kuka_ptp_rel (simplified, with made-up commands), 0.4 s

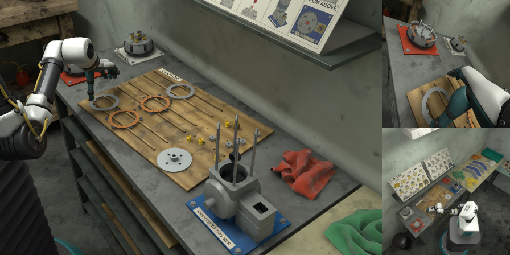R joints -9 13 122 8 -72 8, 399 -276 68, 5 0 -100, 100 -2 5, 96, tips 15 -19 119, 21 111 122, 4 113 121, -13 114 118, -28 111 98. Torso joints 449. Base. Camera -629 -804 759, 77 16 -61, 20 -98 0

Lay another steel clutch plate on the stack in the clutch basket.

PTP_REL {A1 -2.44, A2 1.42, A3 0.20, A4 -0.65, A5 2.67, A6 3.36}
